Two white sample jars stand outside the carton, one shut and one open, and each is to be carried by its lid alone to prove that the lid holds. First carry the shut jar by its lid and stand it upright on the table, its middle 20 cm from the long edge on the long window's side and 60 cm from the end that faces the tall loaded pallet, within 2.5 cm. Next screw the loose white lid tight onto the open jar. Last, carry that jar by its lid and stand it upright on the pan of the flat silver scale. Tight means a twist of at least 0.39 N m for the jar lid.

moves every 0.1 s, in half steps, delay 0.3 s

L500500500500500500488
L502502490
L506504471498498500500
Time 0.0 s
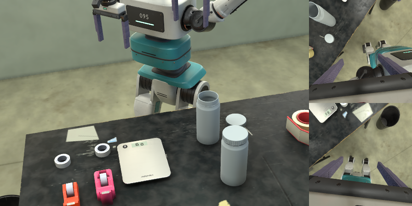C535 R445710653500600500418500557128e399656711 L525695660500600500417500556128e595654668

L510508444496494503500
L516512417494490503500
L519516400492486503500
L520516394491484505500
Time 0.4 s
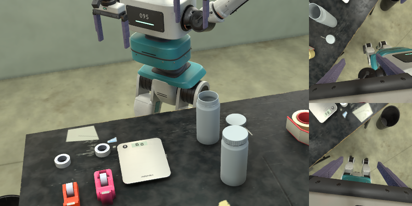C535 R445710653500600500418500557128e399656711 L526695655500600499417500555116e595655667

L520516392491484505500e508518485
L520516392490484503500e502504498
L520516392488484502500e500508490
L520516390486484502500e499514478
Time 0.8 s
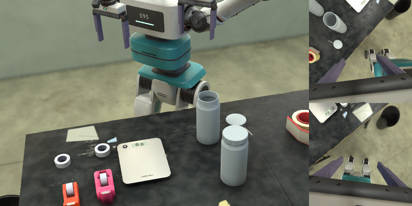C535 R445710653500600500418500557128e399656711 L530699634496600495411499546116e597662659

L522516389486484504500e496512476
L522514389488484504500
L520514390488484502500
L520516390488484502500
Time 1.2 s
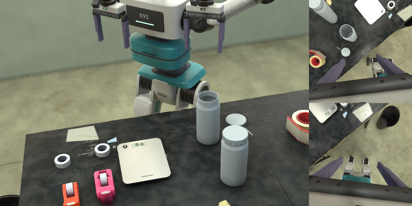C535 R445710653500600500418500557128e399656711 L534702610495599487406500535116e597664656

L522514389486484502500
L522514389486482502500
L522514389486482502500e477502467
L522514389488484502500e472502464
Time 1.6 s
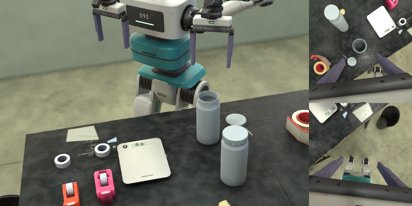C535 R445710653500600500418500557128e399655711 L539706587495598480403500524116e595664650

L522514389488484502500
L522514389486484500500
L520514390486484500500
L520514390486484500500
